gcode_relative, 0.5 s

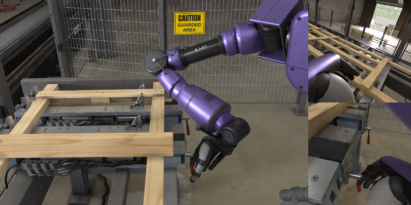R 370 -484 636, 43 -22 -88, -77 -60 -22, 110, tips 26 16 218, 37 151 219, 7 153 219, -22 146 213, -48 148 191. L 754 51 1042, 9 -77 -64, -100 -8 -4, 168, tips 26 18 216, 37 -182 218, 7 -183 219, -22 -184 213, -49 -181 180. Camera 1272 261 1615, -59 -66 -47, -73 68 -4

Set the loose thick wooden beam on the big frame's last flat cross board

T1 G91 G1 X10.0 Y58.5 Z83.5 A10.1 B1.3 C-15.9 S100.9
T1 M100 (thumb) 0.2 5.6 0.0
T1 M100 (index) -0.3 0.7 0.0
T1 M100 (middle) -0.4 -2.2 0.0
T1 M100 (ring) 0.0 0.6 0.0
T1 M100 (little) -0.2 0.2 0.1
T2 G91 G1 X-0.1 Y0.0 Z0.0
